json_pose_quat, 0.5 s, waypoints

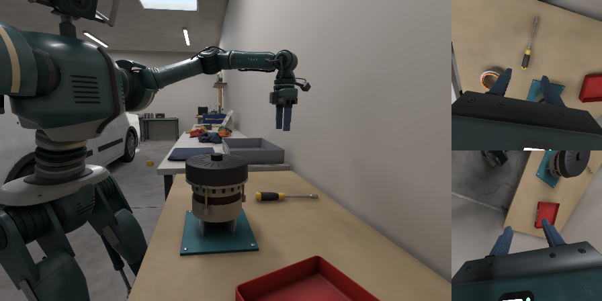R 341 -388 424, 21 29 -93, 47 81 36, 60. L 598 257 263, 0 0 -100, 34 -94 0, 60. Base. Camera 588 -521 327, -23 95 -19, 97 24 0
{"right": {"position": [0.341, -0.388, 0.424], "rotation": [0.066, 0.260, 0.948, 0.170], "gripper": 0.060}, "left": {"position": [0.598, 0.257, 0.263], "rotation": [0.001, 0.985, 0.174, 0.001], "gripper": 0.060}, "base": [0.000, 0.000, 0.000]}

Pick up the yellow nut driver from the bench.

{"right": {"position": [0.360, -0.388, 0.429], "rotation": [0.045, 0.384, 0.869, 0.310]}, "left": {"gripper": 0.059}, "base": [-0.001, 0.000, 0.000]}
